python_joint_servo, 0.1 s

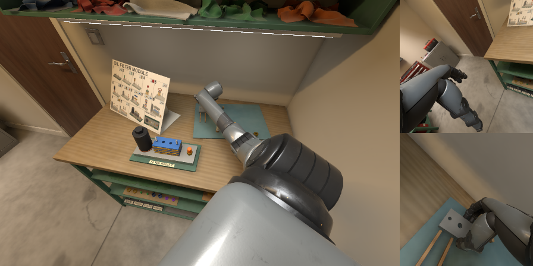R joints 18 36 14 65 10 -62 33, 562 -647 28, 0 1 -100, 65 -76 0, 48, tips 17 13 124, 26 78 124, 6 78 124, -13 40 59. L joints 20 47 -6 128 39 -97 36, 542 272 254, 0 0 -100, -100 0 0, 96, tips 17 13 122, 29 -106 123, 6 -107 125, -18 -107 121. Torso joints 730. Base. Head -48 48. Camera 104 -59 623, 45 -50 -74, -74 -67 0
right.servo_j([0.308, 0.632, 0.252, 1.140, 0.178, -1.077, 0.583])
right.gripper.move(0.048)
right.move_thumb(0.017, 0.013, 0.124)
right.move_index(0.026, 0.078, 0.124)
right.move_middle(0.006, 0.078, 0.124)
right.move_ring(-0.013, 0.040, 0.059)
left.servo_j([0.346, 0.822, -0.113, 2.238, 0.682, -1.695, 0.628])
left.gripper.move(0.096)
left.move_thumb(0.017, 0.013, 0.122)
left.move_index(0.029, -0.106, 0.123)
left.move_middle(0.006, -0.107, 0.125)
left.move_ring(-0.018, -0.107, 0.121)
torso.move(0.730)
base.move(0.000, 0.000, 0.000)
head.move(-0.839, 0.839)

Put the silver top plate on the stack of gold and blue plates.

right.servo_j([0.270, 0.612, 0.263, 1.266, 0.158, -1.156, 0.604])
right.gripper.move(0.033)
right.move_thumb(0.019, 0.038, 0.119)
right.move_index(0.025, 0.066, 0.123)
right.move_middle(0.006, 0.066, 0.121)
right.move_ring(-0.013, 0.041, 0.057)
left.servo_j([0.343, 0.822, -0.110, 2.239, 0.683, -1.694, 0.627])
